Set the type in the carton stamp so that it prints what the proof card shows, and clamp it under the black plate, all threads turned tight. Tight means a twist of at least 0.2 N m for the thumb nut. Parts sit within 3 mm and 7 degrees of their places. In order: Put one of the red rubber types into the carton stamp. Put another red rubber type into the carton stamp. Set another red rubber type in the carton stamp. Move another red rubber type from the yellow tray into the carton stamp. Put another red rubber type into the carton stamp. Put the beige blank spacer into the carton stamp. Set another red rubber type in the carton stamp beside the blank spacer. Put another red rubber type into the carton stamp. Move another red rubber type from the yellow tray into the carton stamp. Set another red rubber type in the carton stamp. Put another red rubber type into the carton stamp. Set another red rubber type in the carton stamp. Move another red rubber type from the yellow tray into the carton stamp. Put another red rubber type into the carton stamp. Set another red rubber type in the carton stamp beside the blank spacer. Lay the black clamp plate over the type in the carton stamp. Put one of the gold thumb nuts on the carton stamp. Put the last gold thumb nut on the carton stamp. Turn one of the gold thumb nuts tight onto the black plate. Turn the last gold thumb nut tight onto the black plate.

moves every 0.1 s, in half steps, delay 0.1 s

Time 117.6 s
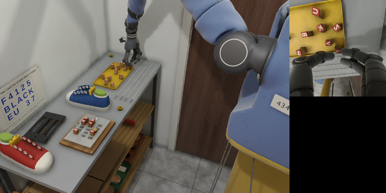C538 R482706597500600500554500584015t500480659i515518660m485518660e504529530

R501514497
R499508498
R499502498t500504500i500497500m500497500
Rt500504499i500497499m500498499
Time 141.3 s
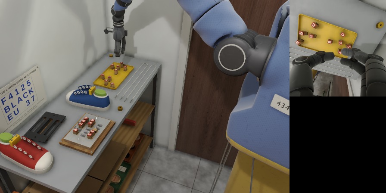C538 R465687595500600499509501600016t500480659i515519660m485518660e494521514

R512562549502478499500
R508568531503486501500
R506558515503494501500
R503540503503498501500e493544522
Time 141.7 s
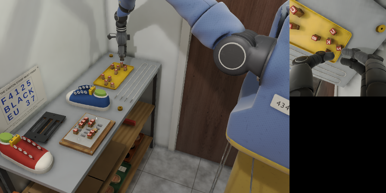C538 R467701605500600499494501600016t500480659i515519660m485518660e490536522

R502520499e497528514
Re495520508
hold
hold
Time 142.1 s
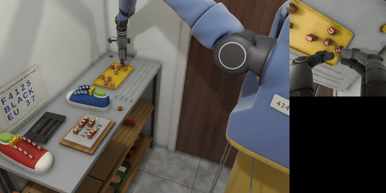C538 R467705606500600500493500600016t500480659i515519660m485518660e489540524

hold
R501498497
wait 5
R500496496
hold
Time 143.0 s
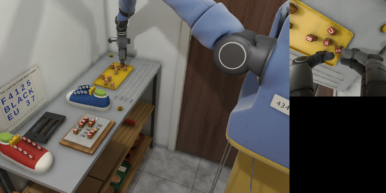C538 R467705605500600500493500600016t500480659i515519660m485518660e489540524

hold
hold
R502504499
R502512499
R502516499
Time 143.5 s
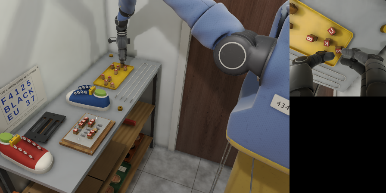C538 R467706605500600500493500600016t500480659i515519660m485518660e489540524

R501514497
R501508497
R501502497t500504500i500496500m500496500
Rt500503498i500498499m500497499
